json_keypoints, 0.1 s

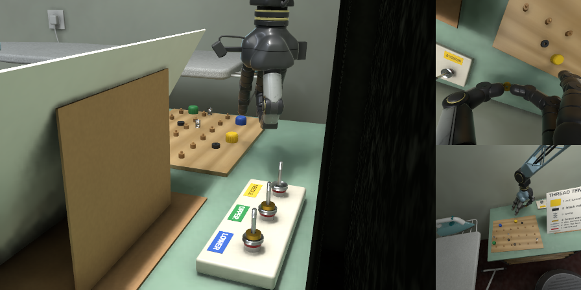R 758 194 850, 0 0 -100, -28 96 0, 10, tips 0 -20 159, 30 106 170, 0 13 161, -30 105 171. Camera 843 -566 1077, -21 92 -34, 97 23 2
{"arm": {"points": [757.9, 194.6, 969.5, 762.2, 179.9, 849.6, 753.7, 208.3, 849.5], "thumb": [0.0, -20.0, 158.5], "index": [30.3, 105.7, 170.5], "middle": [0.0, 13.0, 160.8], "ring": [-30.3, 105.4, 171.2]}}

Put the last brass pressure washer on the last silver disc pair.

{"arm": {"points": [775.1, 135.6, 975.4, 780.2, 126.5, 855.4, 770.4, 144.0, 855.3], "thumb": [0.0, -16.0, 156.7], "index": [30.3, 105.6, 170.6], "middle": [0.0, 7.4, 158.0], "ring": [-30.3, 105.3, 171.3]}}
